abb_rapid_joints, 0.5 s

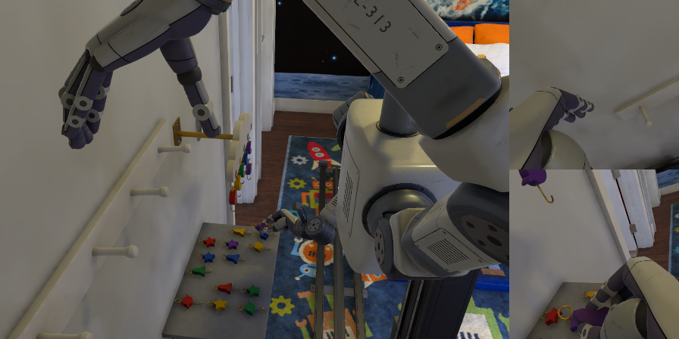R joints -41 41 -21 105 119 67 13, 290 -433 138, 87 -6 -50, -6 -100 2, 5, tips 15 31 124, 16 57 126, 6 44 64, -9 41 58, -21 41 52. L joints 0 136 43 73 125 -96 15, 414 369 921, 0 0 -100, -100 0 0, 96, tips 15 12 123, 21 -106 124, 4 -106 125, -13 -107 122, -28 -104 102. Torso joints 941. Base. Camera 310 763 1120, 1 -85 -53, -100 -1 0
T_ROB_R: MoveAbsJ [-40.7,40.8,-20.7,104.9,118.5,66.7,13.1], vmax, fine, tool0;
T_ROB_R: g_MoveTo 5.4;
T_ROB_R: Set_thumb [14.6,30.5,124.4];
T_ROB_R: Set_index [15.7,57.4,126.3];
T_ROB_R: Set_middle [6.5,44.4,64.2];
T_ROB_R: Set_ring [-9.5,40.7,57.5];
T_ROB_R: Set_little [-21.3,40.7,51.8];
T_ROB_L: MoveAbsJ [-0.4,135.9,42.7,73.1,124.7,-95.5,15.4], vmax, fine, tool0;
T_ROB_L: g_MoveTo 96.0;
T_ROB_L: Set_thumb [15.0,12.0,123.1];
T_ROB_L: Set_index [21.1,-105.6,124.2];
T_ROB_L: Set_middle [4.0,-106.2,125.3];
T_ROB_L: Set_ring [-12.6,-106.9,121.5];
T_ROB_L: Set_little [-28.2,-104.4,102.2];
Set_torso [941.3];
Set_base [0.0,0.0,0.0];

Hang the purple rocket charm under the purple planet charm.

T_ROB_R: MoveAbsJ [-46.5,44.7,-13.8,100.3,103.3,72.0,43.1], vmax, fine, tool0;
T_ROB_R: g_MoveTo 0.0;
T_ROB_R: Set_thumb [16.0,43.9,120.6];
T_ROB_R: Set_index [17.8,44.3,121.9];
T_ROB_R: Set_middle [6.4,44.8,63.2];
T_ROB_R: Set_ring [-10.4,41.5,56.7];
T_ROB_R: Set_little [-21.3,41.5,51.0];
T_ROB_L: MoveAbsJ [-0.4,136.0,42.7,72.8,124.8,-95.6,15.3], vmax, fine, tool0;
Set_base [0.0,-0.1,0.0];
